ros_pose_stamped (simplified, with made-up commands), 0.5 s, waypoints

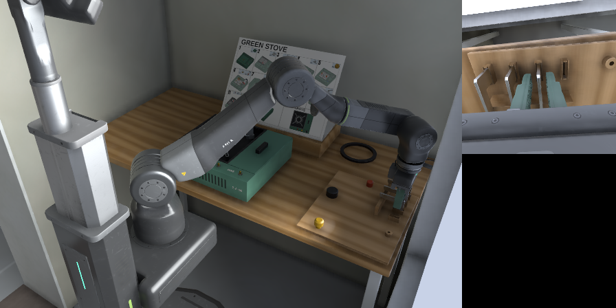R 464 -564 49, 0 0 -100, -100 3 0, 20. Base. Camera -581 -654 829, 71 45 -55, 53 -85 -1
pose: {position: {x: 0.4639, y: -0.5642, z: 0.0495}, orientation: {x: -0.698, y: 0.716, z: 0.001, w: 0.001}}
gripper: {position: 0.0199}
base: {forward: 0.0000, left: 0.0000, turn_left: 0.000}

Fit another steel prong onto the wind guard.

pose: {position: {x: 0.4637, y: -0.5640, z: 0.0463}, orientation: {x: -0.698, y: 0.716, z: 0.001, w: 0.001}}
gripper: {position: 0.0000}
